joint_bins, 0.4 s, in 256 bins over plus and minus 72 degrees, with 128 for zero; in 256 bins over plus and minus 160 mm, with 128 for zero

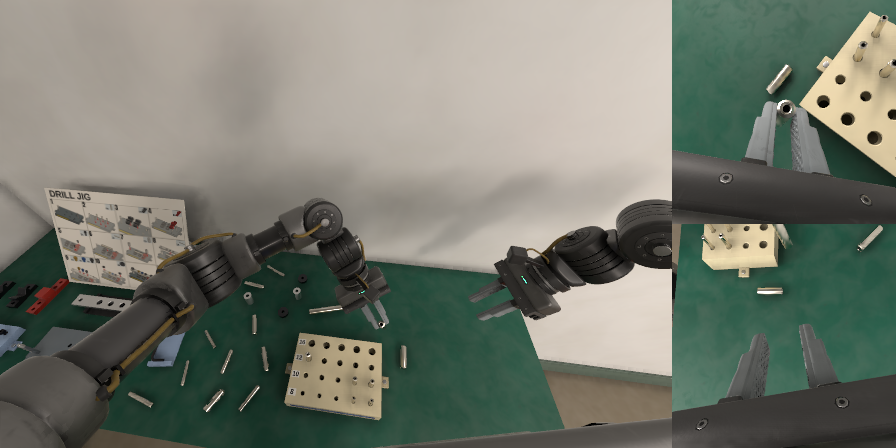R joints 90 81 -107 127 -51 15 -133, 350 -331 209, 0 58 -82, 100 0 0, 30. L joints 59 -4 -70 78 -84 -4 -8, 369 -128 133, -42 -42 -80, -24 90 -35, 15. Torso joints 850. Base. Camera 130 -7 726, 68 -5 -73, -8 -100 0

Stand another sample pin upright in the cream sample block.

128 128 128 128 128 128 128 69 136 127 108 124 135 151 158 0 128 128 128 128
